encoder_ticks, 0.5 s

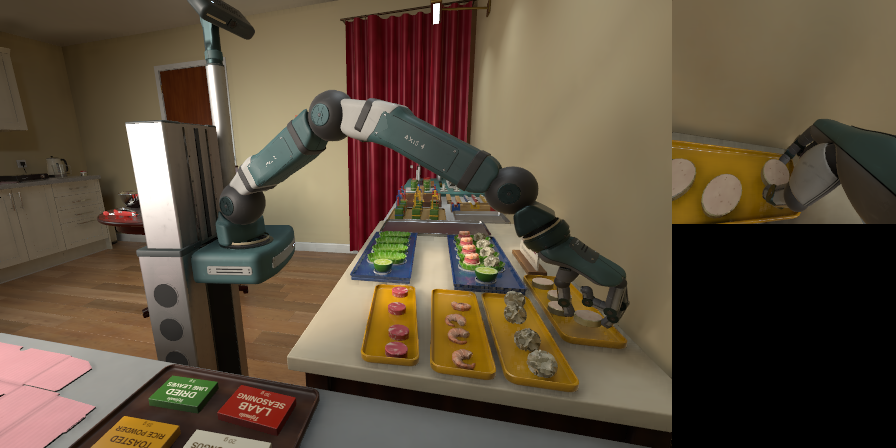R joints 23 50 69 23 19, 747 -263 34, 12 16 -98, 78 -62 0, 20, tips 15 22 124, 15 71 125, 6 44 69. Torso joints 519. Base. Camera 424 -799 314, -15 96 -23, 99 14 -4
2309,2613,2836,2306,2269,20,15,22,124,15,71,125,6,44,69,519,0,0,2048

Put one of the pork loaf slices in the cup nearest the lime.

2292,2493,2977,2305,2277,5,16,26,124,15,67,125,6,44,69,519,0,0,2048
